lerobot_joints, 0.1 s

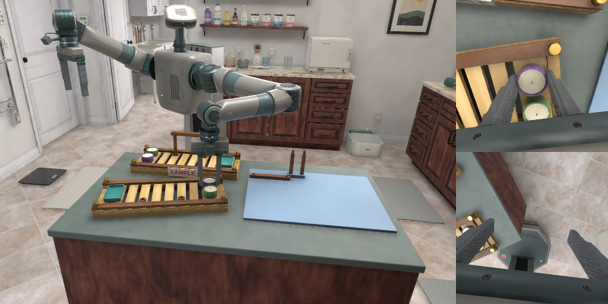R joints 119 12 -95 80 -63 96 -112, 603 1 318, 0 0 -100, 0 -100 0, 128. L joints 68 89 -70 111 89 -88 -110, 436 574 53, 0 0 -100, -74 67 0, 49. Torso joints 661. Base. Camera 1192 1304 636, -70 -59 -40, -66 75 2
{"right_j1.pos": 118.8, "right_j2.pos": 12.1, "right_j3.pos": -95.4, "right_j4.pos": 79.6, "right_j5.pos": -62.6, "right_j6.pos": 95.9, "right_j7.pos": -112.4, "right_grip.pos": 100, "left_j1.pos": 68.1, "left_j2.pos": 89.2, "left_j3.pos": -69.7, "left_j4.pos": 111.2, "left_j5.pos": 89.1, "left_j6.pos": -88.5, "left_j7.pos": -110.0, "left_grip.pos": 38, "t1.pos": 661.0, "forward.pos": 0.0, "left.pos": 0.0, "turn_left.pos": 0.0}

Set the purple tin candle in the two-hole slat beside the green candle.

{"right_j1.pos": 118.8, "right_j2.pos": 12.1, "right_j3.pos": -95.4, "right_j4.pos": 79.6, "right_j5.pos": -62.6, "right_j6.pos": 95.9, "right_j7.pos": -112.4, "right_grip.pos": 100, "left_j1.pos": 68.1, "left_j2.pos": 89.1, "left_j3.pos": -69.8, "left_j4.pos": 111.0, "left_j5.pos": 89.2, "left_j6.pos": -88.5, "left_j7.pos": -110.1, "left_grip.pos": 50, "t1.pos": 661.0, "forward.pos": 0.0, "left.pos": 0.0, "turn_left.pos": 0.0}
